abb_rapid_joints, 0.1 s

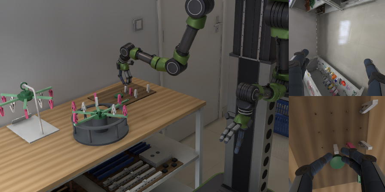R joints 78 16 88 -8 -71 -167, 181 -741 88, 0 10 -99, 1 99 10, 19, tips 0 -19 145, 12 17 146, -12 18 147. L joints 0 -20 130 0 -105 0, 431 220 124, 71 1 -71, -71 0 -71, 126, tips 0 75 145, 12 -74 147, -12 -74 147. Torso joints 695. Base. Camera 1574 922 955, -62 -67 -41, -71 70 -5
T_ROB_R: MoveAbsJ [77.8,16.3,88.3,-7.6,-71.4,-166.9], vmax, fine, tool0;
T_ROB_R: g_MoveTo 19.2;
T_ROB_R: Set_thumb [0.0,-18.9,145.1];
T_ROB_R: Set_index [11.5,17.2,146.2];
T_ROB_R: Set_middle [-11.5,17.5,146.6];
T_ROB_L: MoveAbsJ [-0.2,-20.0,129.8,-0.2,-104.7,0.4], vmax, fine, tool0;
T_ROB_L: g_MoveTo 126.1;
T_ROB_L: Set_thumb [0.0,75.2,145.4];
T_ROB_L: Set_index [11.5,-74.1,146.5];
T_ROB_L: Set_middle [-11.5,-74.1,146.5];
Set_torso [694.9];
Set_base [0.0,0.0,0.0];

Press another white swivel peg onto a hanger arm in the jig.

T_ROB_R: MoveAbsJ [77.7,16.0,86.1,-7.6,-68.8,-167.0], vmax, fine, tool0;
T_ROB_R: Set_thumb [0.0,-18.1,145.0];
T_ROB_R: Set_index [11.5,17.3,146.1];
T_ROB_R: Set_middle [-11.5,17.1,146.5];
Set_base [-0.1,0.0,0.0];
